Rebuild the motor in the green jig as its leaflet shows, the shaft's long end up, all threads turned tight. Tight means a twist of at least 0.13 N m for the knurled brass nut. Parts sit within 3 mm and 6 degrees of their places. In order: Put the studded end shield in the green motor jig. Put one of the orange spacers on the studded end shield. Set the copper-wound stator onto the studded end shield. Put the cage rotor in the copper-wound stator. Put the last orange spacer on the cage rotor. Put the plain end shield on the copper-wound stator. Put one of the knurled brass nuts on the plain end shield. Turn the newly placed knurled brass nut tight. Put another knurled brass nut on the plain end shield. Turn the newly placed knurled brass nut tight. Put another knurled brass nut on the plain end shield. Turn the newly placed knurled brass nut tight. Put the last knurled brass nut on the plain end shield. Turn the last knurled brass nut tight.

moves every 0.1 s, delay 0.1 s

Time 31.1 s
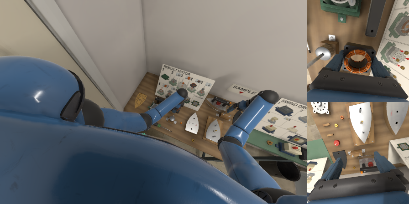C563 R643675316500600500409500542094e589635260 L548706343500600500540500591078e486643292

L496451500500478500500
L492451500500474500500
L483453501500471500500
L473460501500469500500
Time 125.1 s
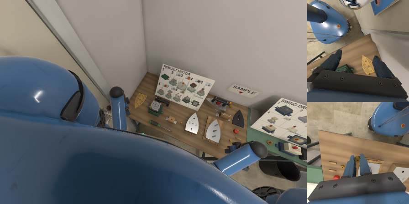C563 R622698261500600500400500492016e553651223 L448689332500600500453500588094e458650255

R455488537500456500500
R453492539501455501500
R453494539501455501500
R453495538500454501500
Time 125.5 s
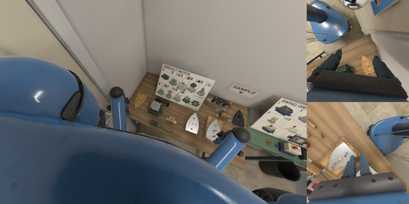C563 R602693278501600500427500431016e551651219 L448689332500600500453500588094e458650255

R453494538500454501500
R453494539501455501500
R453495539501456501500
R453494539500457501500
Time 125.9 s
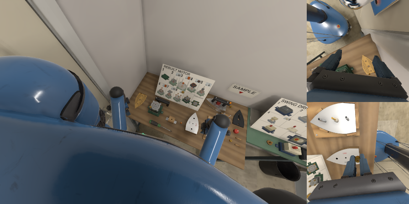C563 R582691295501600500487500401016e554651222 L448689332500600500453500588094e458650255

R453494539500458501500
R453494539500459501500
R453494539500460501500
R452494539501462501500
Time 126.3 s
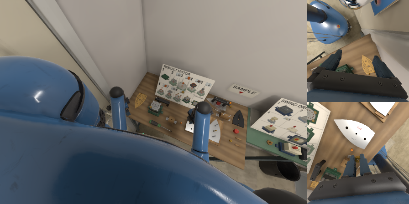C563 R561688311501600499547499412016e555650235 L448689332500600500453500588094e458650255

R452494539501464501500
R453494539500465500500
R453493539500466500500
R453493539501467501500
